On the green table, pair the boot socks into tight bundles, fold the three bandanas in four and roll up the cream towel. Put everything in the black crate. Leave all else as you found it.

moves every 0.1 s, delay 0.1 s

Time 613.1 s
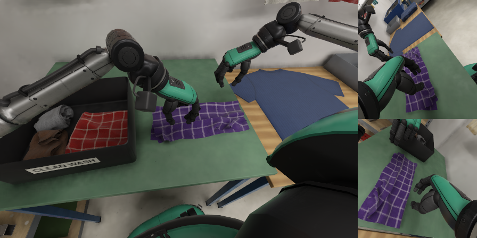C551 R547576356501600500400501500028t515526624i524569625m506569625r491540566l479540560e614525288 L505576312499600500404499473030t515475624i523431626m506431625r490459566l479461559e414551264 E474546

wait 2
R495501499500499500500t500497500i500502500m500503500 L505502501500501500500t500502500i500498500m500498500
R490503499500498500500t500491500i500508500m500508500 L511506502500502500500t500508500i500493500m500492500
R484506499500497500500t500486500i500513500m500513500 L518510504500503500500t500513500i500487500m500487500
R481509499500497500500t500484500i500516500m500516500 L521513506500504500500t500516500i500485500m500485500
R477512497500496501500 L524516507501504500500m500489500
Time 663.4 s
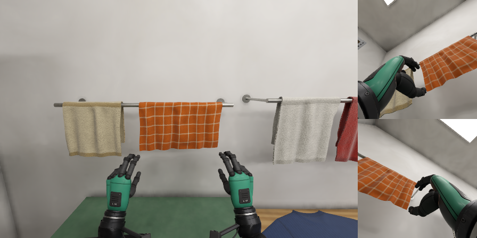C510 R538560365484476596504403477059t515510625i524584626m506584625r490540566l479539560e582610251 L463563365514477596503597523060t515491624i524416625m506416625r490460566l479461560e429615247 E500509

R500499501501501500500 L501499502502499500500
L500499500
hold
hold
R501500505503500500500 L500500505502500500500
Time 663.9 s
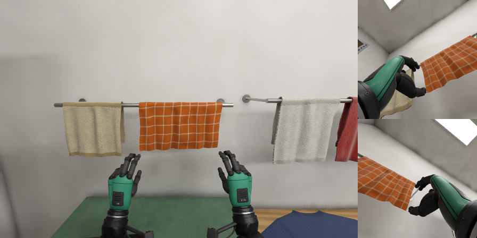C510 R538560366486474596504403475059t515510625i524584626m506584625r490540566l479539560e581610253 L463562366513474596503597526060t515491624i524416625m506416625r490460566l479461560e431614249 E500509

R501501512506501501500 L500501510505500499500
R501501520508501501500 L500501517508499499500
R501501525510501501500 L499501522510499499500
R502500529511501502500 L499500526511499499500
R501500531511501502500 L499500527511499498500
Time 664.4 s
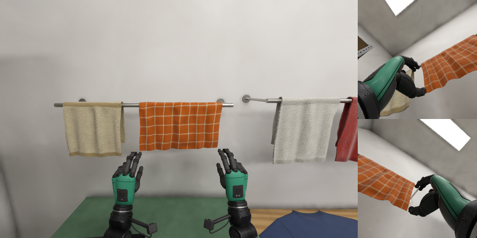C510 R539560374488462592505408462059t515510625i524584626m506584625r490540566l479539560e578606262 L463562373511462592504593538060t515491624i524416625m506416625r490460566l479461560e432611257 E500509

R500498531509501501500 L500500528509498498500
R501497531507502501500 L500499528507498499500
R501496530505502501500 L500496528505498500500
R501494530504502500500 L500494527504498500500
R500491527 L500492524
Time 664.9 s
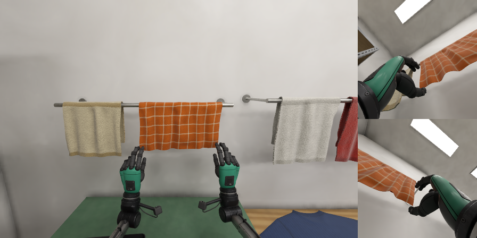C510 R539558389491449585506414449059t515510625i524584626m506584625r490540566l479539560e566594281 L463561386508449586505586551060t515491624i524416625m506416625r490460566l479461560e440599276 E500509

R500490523501501500500 L500491520501499500500
R501492516 L499491515
R500493510500501500500e476463518 L500493510
R500497505e484476510 L500496505
Re492488504 L500498502
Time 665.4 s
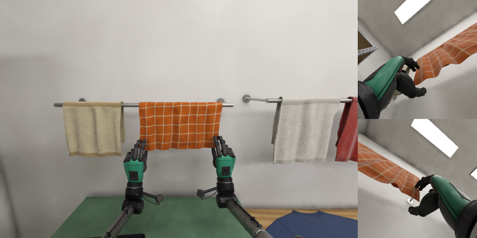C510 R539554398491447584505415447059t515510625i524584626m506584625r490540566l479539560e553575294 L463557394507447585504585553060t515491624i524416625m506416625r490460566l479461560e445585288 E500509

R501500500
hold
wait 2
Rt500502500m500499500 L500500500t500498500i500501500m500501500
Rt500505500i500496500m500495500e497496501 L501500500t500494500i500505500m500505500
R499500500 L502500500501500499500t500494500
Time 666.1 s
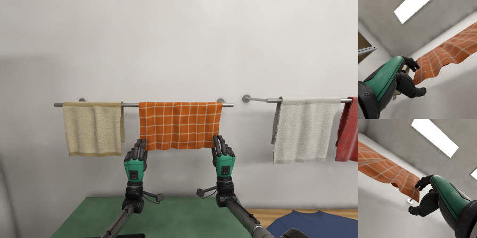C510 R539554398492447584505415447058t515511625i524584626m506583625r490540566l479539560e551572295 L463557395507448585504585552058t515490624i524416625m506417625r490460566l479461560e446585288 E500509

Rt500504500i500496500m500495500e501503499 L502501500t500495500i500505500m500505500
R499500500t500504500i500495500m500495500 L502501500t500496500i500505500m500505500
Ri500495500m500495500 L502501500t500496500i500505500m500505500
Rt500504500i500495500m500495500 L502500500t500496500i500505500m500505500
R499499499t500504500i500494500m500495500 L501500500t500496500i500505500m500505500
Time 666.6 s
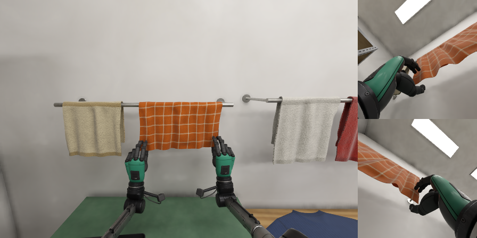C510 R538554398492447584505415447044t515517625i524576626m506575625r490540566l479539560e551572295 L464557395506447584505585553042t515482624i524425625m506425625r490460566l479461560e447583289 E500509

Rt500505500i500494500m500495500 Lt500496500i500505500m500505500
R499500500t500505500i500494500m500495500 Lt500496500i500505500m500505500
Rt500505500i500493500m500495500 Lt500496500i500505500m500505500
Rt500506500i500494500m500495500 Lt499496500i500505500m500505500
Rt500506500i500493500m500495500 Lt499496500i500505500m500505500
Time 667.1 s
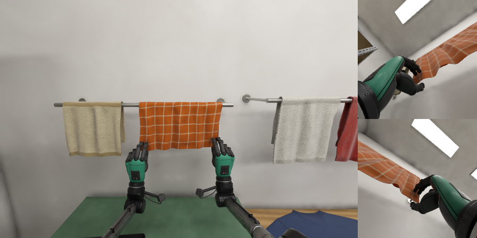C510 R538554398492447584505415447028t515524625i524567626m506567625r490540566l479539560e551572295 L464558395506447584505585553029t516476624i524433625m506433625r490460566l479461560e447582290 E500509

Rt500506500i500493500m500495500 Lt500496500i500505500m500505500
Rt500506500i500493500m500495500 Lt500495500i500505500m500505500
Rt500506500i500493500m500495500 Lt500495500i500505500m500505500
Rt500506500i500493500m500495500 Lt500495500i500505500m500505500
Rt500506500i500493500m500495500 Lt500495500i500505500m500505500
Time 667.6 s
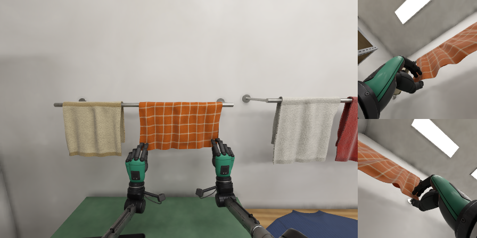C510 R538554398492447584505415447010t515533625i524556626m506559625r490540566l479539560e551572295 L464558395506447584505585553014t515470624i524440625m506441625r490460566l479461560e447582290 E500509

Rt500506500i500492499m500495500 Lt500495500i500505500m500505500
Rt500506499i500493498m500495499 Lt500495500i500505500m500505500
Rt500506500m500495500 Lt500495500i500506500m500505500
Rt500508499m500495500 Lt500495500i500506500m500505500
Rt500503499m500495500 Lt500495500i500506499m500505500
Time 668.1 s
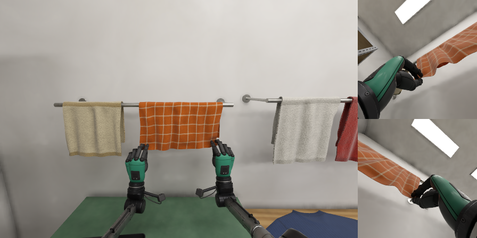C510 R538554398492447584505415447000t514538626i525548625m506552626r490540566l479539560e551572295 L464558395506447584505585553000t515462625i524448626m506448625r490460566l479461560e447582290 E500509

Rt501506498i499498499m500499499 Lt500494500m500505500
Rt501511497i498496499m500497498r500501499l500500499 Lt500492499i500503499
Rt502516495i498495498m500496497r500500497l501500497 Lt500493499i499501500m500503499
Lt500491497i498504499m499506497r500500499
Rr500500497 Lt501486495i498506498m499508496r500500497l500500498
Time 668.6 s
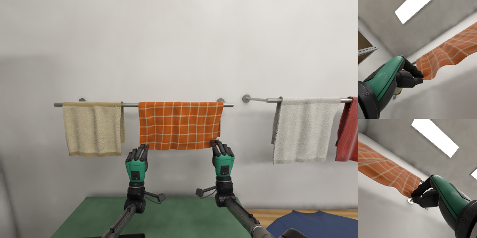C510 R538554398492447584505415447000t514539625i525548625m507551626r490540564l479539558e551572295 L464558395506447584505585553000t515462626i524452625m507450627r490460566l479461560e447582290 E500509

Rm499494497r500500497l501500498 Lt501485494i498507497m499509495
Rl500500498 Lt501485495r500500497l501500497
Rr500500497l500500498 Li498505498r500500497
Rl500500498 Ll501499497
Rr500501497l500501498 Lr500500497
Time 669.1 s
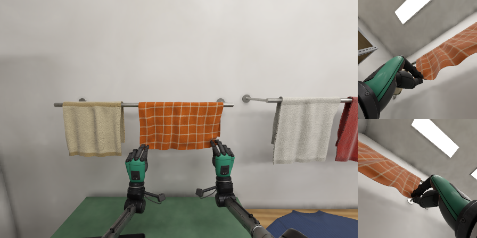C510 R538554398492447584505415447000t514540625i525548625m507552625r490540560l479539555e551572295 L464558395506447584505585553000t515462626i524454624m508451627r490460562l479461556e447582290 E500509

Rl500501498 Ll500500498
Rr500501498l500501498 Lr500499497l500500498
Rr500501498 Ll500500498
Rl500501499 Lr500499498l500499498
Rr500501499l500501499 Lr499499498
Rr499502499 Ll500499499
Lr500499499l500499499
Lr500498499
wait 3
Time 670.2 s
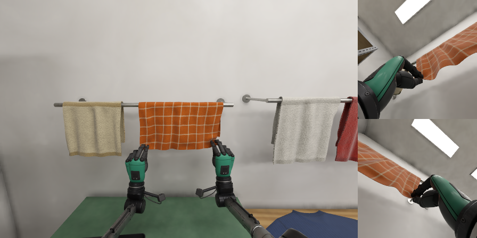C510 R538554398492447584505415447000t514540625i525548625m507552625r489543556l478542551e551572295 L464558395506447584505585553000t515462626i524454624m508451627r490457556l478458551e447582290 E500509

hold
B491500500
B476500501
B459499501
B450499501
B447499501
B452499501
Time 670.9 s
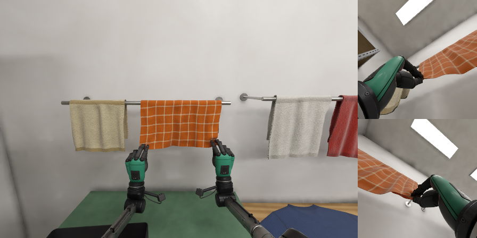C511 R538554398492447585505415448000t514540625i525548625m507552625r489543556l478542551e551572294 L464558395506447585505585553000t515462626i524454624m508451627r490457556l478458551e448582289 E500509

B464499501
B482500501
hold
hold
L500502504
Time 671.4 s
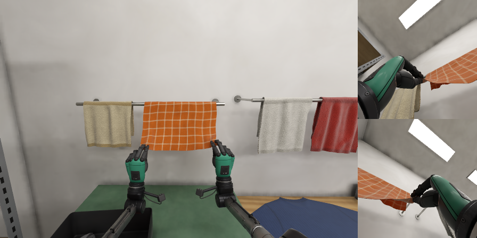C510 R538553399492447584505415447000t514540625i525548625m507552625r489543556l478542551e551572296 L464557395506447584505585553000t515462626i524454624m508451627r490457556l478458551e447582291 E500509

hold
hold
hold
hold
hold
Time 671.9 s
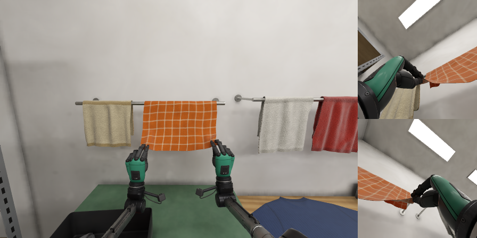C510 R538554399492447584505415447000t514540625i525548625m507552625r489543556l478542551e551572296 L464557395507447584505585553000t515462626i524454624m508451627r490457556l478458551e447582291 E500509

hold
hold
R502498499498500501500e517521491 L500496497498500500500
R502496495496500500500e535542480 L500494494496500500500
R502493487494499499500e545551470 L501491489494501501500
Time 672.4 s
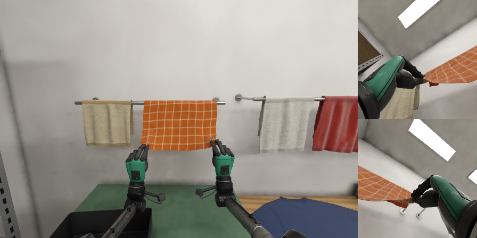C510 R538554399492448585505415448000t514540625i525548625m507552625r489543556l478542551e553574294 L464557395506448585505585552000t515462626i524454624m508451627r490457556l478458551e447584289 E500509

R501489480492499499500e543545466 L502487484492502501500
R502486476490499499500e538538465 L502483479490502501500
R502484473488498498500 L501480476489502501500
R503483472487498498500 L502479475488502502500
R503483473487498498500 L502479475487502502500
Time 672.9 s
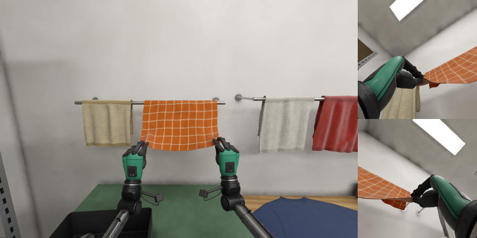C510 R539549390490462592505407462000t514540625i525548625m507552626r489543556l478542551e573595278 L465551388509462592505592538000t515461626i524453624m508451627r490457556l478458551e438601274 E500509

R503483474487498498500 L503481476487502502500
R503484475487498498500 L502481476487503502500
R502484475487498498500 L502482477487503502500
R500483475487498499500 L502482477487502502500
R500482475488497498500 L502483477487502502500
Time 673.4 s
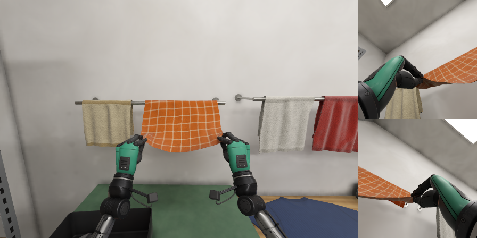C510 R541541378486486598502401486000t514540625i525548625m507552626r489543556l478542551e576606263 L466542376514485598502599515000t515461626i524453624m508451627r490457556l478458551e438610261 E500509

R501483476488497498500 L501483477487502502500
R502485477487498497500e419504492 L501484478486502502500
R502488478486498497500e434495497 L501485479486502502500e527499497
R503489478486498497500e461492502 L501487480486502503500e516497501
R504490479486498498500e482493506 L502488480486502503500e506497506
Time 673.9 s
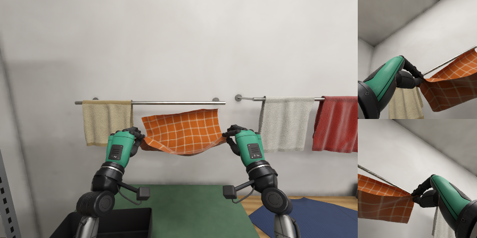C510 R542535366482508598498400508000t514540625i525548625m507552626r489543556l478542551e544612257 L467535365518509598499600492000t515461625i524453624m508451627r490457556l478458551e453613256 E500509

R505490480486498498500e498495510 L503489480487502503500e501496509
R506491480486497497500e511496513 L504491481487503503500e493495512
R507492480487497496500e521496515 L505493482486503503500e487494515
R507494481487497497500e529495517 L506494482486503503500e483492518
R508494482486497497500e534493519 L507494482486503503500e481490521
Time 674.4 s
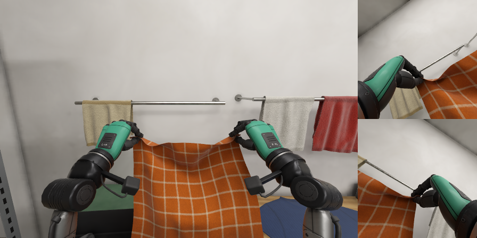C510 R545531355479532592492405531000t514540625i525548625m507552626r489543556l478542551e543609262 L468531355521532592493595469000t515461625i524454624m508451627r490457556l478458551e452611260 E500509

R509494483486497497500e538490520 L508494482487503503500e479487523
R510495483487497496500e541487520 L509494482487503504500e478483525
R510496483487497496500e543485518 L509495483487503504500e479480526
R511496484487497496500e542482516 L510496484487503504500e480478526
R511496486488497497500e537481513 L509497486488503503500e480477523
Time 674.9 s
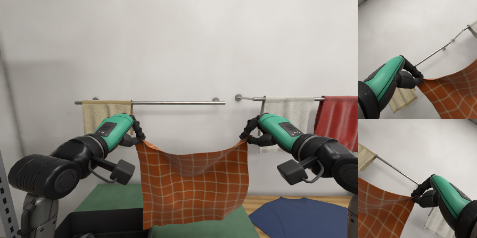C510 R549529346477553581485415551000t514540625i525548625m507552626r489543556l478542551e562604271 L472529346522553582486585449000t515461625i524454624m508451627r490457556l478458551e442604271 E500509

R509498488490498497500 L508498488490503503500e482479519
R507498491492498498500 L506498491492502502500e486483514
R504499495495498499500 L504499494495501502500e491488510
R502499498 Le495494505
R501500499499500499500 L501500499499501500500
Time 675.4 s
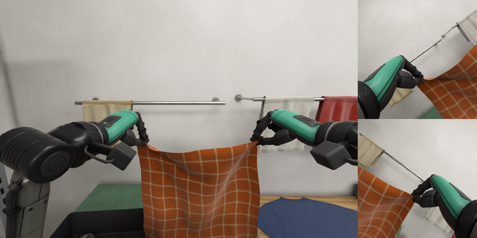C510 R553529340476566571480425563000t514540625i525548625m507552626r489543556l478542551e573597276 L476529340522566572480575437000t515461625i524454624m508451627r490457556l478458551e434595280 E500509

R500499500
L500499500
hold
hold
hold
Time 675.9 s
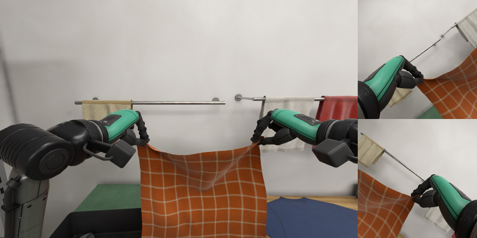C510 R553529340477567571479426564000t514540625i525548625m507552626r489543556l478542551e574596276 L476529340523567571480574436000t515461625i524454624m508451627r490457556l478458551e434594280 E500509

hold
hold
hold
hold
hold
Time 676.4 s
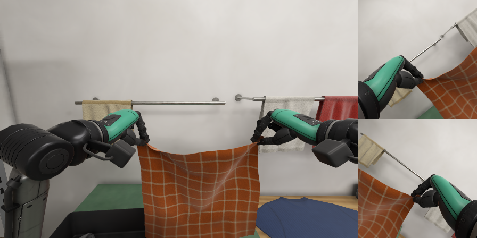C510 R553529340477567571479426564000t514540625i525548625m507552626r489543556l478542551e574596276 L476529340523567571480574436000t515461625i524454624m508451627r490457556l478458551e434594280 E500509

hold
hold
hold
hold
hold
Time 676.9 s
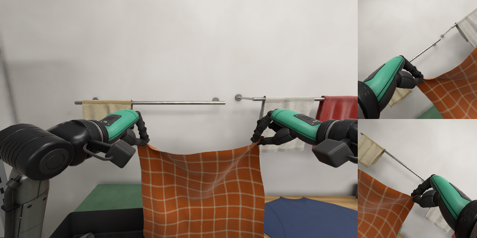C510 R553529340477567571479426564000t514540625i525548625m507552626r489543556l478542551e574596276 L476529340523567571480574436000t515461625i524454624m508451627r490457556l478458551e434594280 E500509

hold
hold
hold
hold
hold
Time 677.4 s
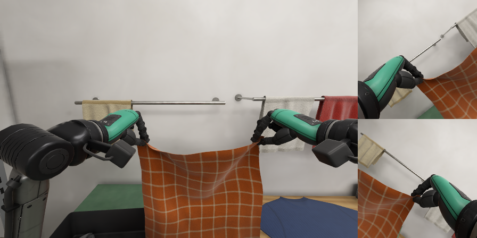C510 R553529340477567571479426564000t514540625i525548625m507552626r489543556l478542551e574596276 L476529340523567571480574436000t515461625i524454624m508451627r490457556l478458551e434594280 E500509

hold
hold
hold
hold
hold
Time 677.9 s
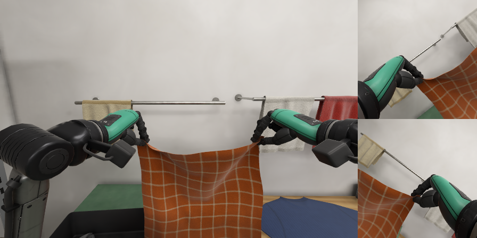C510 R553529340477567571479426564000t514540625i525548625m507552626r489543556l478542551e574596276 L476529340523567571480574436000t515461625i524454624m508451627r490457556l478458551e434594280 E500509

hold
hold
hold
hold
hold
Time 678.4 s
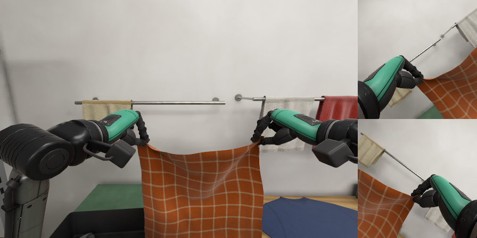C510 R553529340477567571479426564000t514540625i525548625m507552626r489543556l478542551e574596276 L476529340523567571480574436000t515461625i524454624m508451627r490457556l478458551e434594280 E500509

hold
hold
hold
hold
hold
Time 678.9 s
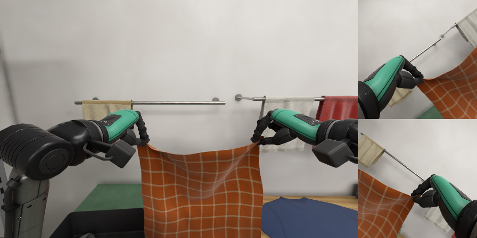C510 R553529340477567571479426564000t514540625i525548625m507552626r489543556l478542551e574596276 L476529340523567571480574436000t515461625i524454624m508451627r490457556l478458551e434594280 E500509

hold
E498505
E490526
E479555
E470579
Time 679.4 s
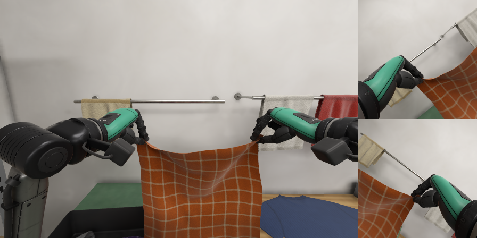C512 R552528340476567570478426563000t514540625i525548625m507552626r489543556l478542551e573596277 L475528339522567571480574436000t515461625i524454624m508451627r490457556l478458551e433594280 E500510

E468585
E475567
hold
hold
hold
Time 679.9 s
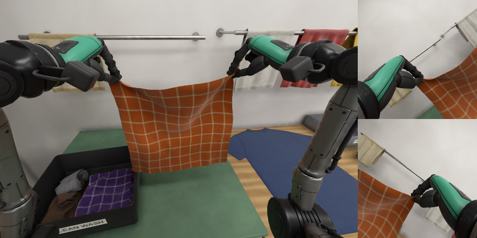C532 R536520348467567567470426560000t514540625i525548625m507552626r489543556l478542551e566587288 L460520337513567573489574434000t515461625i524454624m508451627r490457556l478458551e426585272 E492530

hold
hold
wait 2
R503500499498500500500 L503500499498500500500e497495502
R507500498496500499500 L506501498496500501500e494491505
R512501497495500497500 L510502497494500501500e493487508
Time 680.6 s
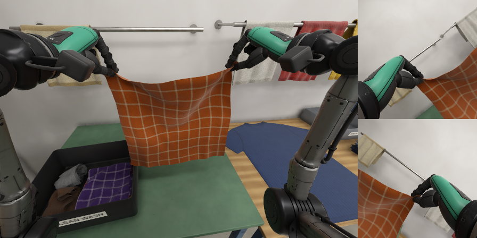C533 R536520348467568565470427561000t514540625i525548625m507552626r489543556l478542551e565587289 L460519337512568572489573433000t515461625i524454624m508451627r490457556l478458551e426584272 E491531

R514503497493500496500 L513503497492499501500e494485511
R516505496492501496500 L514503496491499501500e493481512
R516505495491501496500 L514504495490499502500e492479512
R515506495490500496500e520489503 L514506494490500502500e496482511
R514506494490500495500e529488500 L513507494490500502500e497483510
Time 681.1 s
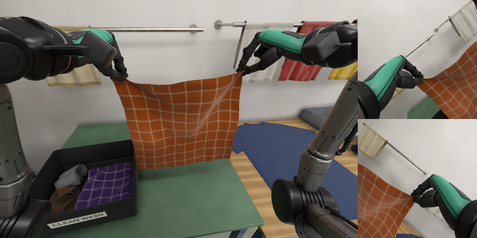C533 R543522346472578556466437570000t514541625i525548625m507552626r489543556l478542551e570583291 L467522334509578562488562423000t515461625i524454624m508451627r490457556l478458551e422576277 E491531

R514508494491500495500e532489496 L512508494490500501500e496483509
R513509494491500495500e530490494 L512508493489500502500e499485509
R511510494490499496500e529490493 L510509493489501502500e504489508
R510509494490499496500e528489492 L509509493490501502500e501489506
R509511493491499495500e527490491 L508511493490501501500e495488504
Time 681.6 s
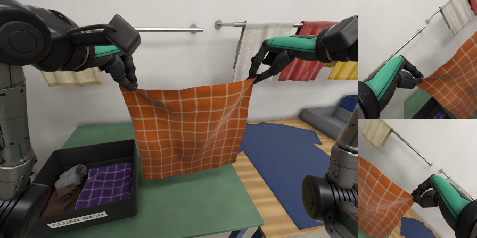C533 R550527343478588542461453579000t514541625i525548625m507552626r489543556l478542551e585577290 L472527330507588547486547413000t515461625i524454624m508451627r490457556l478458551e422569281 E491531

R508512492491499495500e526490489 L507511493490501502500e492487503
R507513492491499495500e525491488 L507513492489501502500e491488502
R507513492491499496500e524490487 L506514491490501502500e492489501
R507516491491499496500e523491485 L506516491490501501500e493493500
R506517491491499495500e522491485 L506517491490501501500e492492500
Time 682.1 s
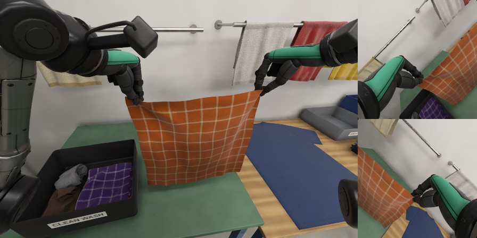C533 R554534338486595528456469584000t514541625i525549625m507552626r489543556l478542551e598572284 L476534326505595531483531406000t515461625i524454624m508451627r490457556l478458551e418563283 E491531

R505517490491499495500e521490484 L505517491489501502500e489490499
R504518490491499495500e520490484 L503517490490501502500e488490498
R503517491491499496500e519489484 L502516491491501501500e490493497
R502516492492499497500e517489485 L502515492492501501500e492496497
R501511494494500498500e513490487 L502512494494501501500e494496498
